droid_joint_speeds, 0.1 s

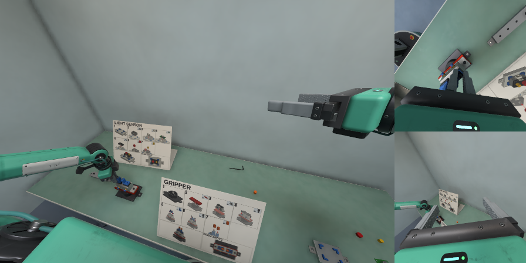R joints 69 37 -21 142 -108 86 45, 436 -102 1507, 64 70 -32, 71 -69 -11, 110. L joints 24 91 -56 110 -101 60 147, 387 549 991, 0 0 -100, 83 56 0, 13. Torso joints 836. Base. Head 15 40. Camera 136 24 1637, 74 20 -64, 26 -96 0

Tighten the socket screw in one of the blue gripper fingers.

[0.00, 0.00, 0.00, 0.00, 0.00, 0.00, 0.00, 0.00, 0.00, 0.00, 0.00, 0.00, 0.00, 0.00, 0.00, 0.88, 0.000, 0.000, 0.000, 0.00, 0.00, 0.00]
